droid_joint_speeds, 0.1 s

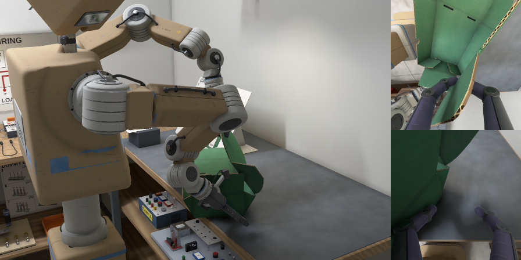R joints 84 -3 -134 105 -69 -59 -62, 417 -130 34, 71 0 -71, 0 -100 -1, 76, tips 0 -46 146, 0 46 147. L joints 118 -1 -128 74 -39 39 -3, 464 28 233, 1 -29 -96, 100 -1 2, 0, tips 0 12 144, 0 -3 145. Torso joints 580. Base. Camera -185 -1086 659, 42 85 -30, 89 -45 -2

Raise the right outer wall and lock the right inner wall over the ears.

[-0.09, 0.40, 0.14, 0.16, 0.08, -0.24, -0.35, 0.38, 0.000, 0.000, 0.000, 0.000, 0.000, 0.000, -0.02, -0.05, -0.05, -0.14, 0.01, 0.09, -0.05, 1.00, 0.000, 0.000, 0.000, 0.000, 0.000, 0.000, 0.003, 0.000, 0.000, 0.00]
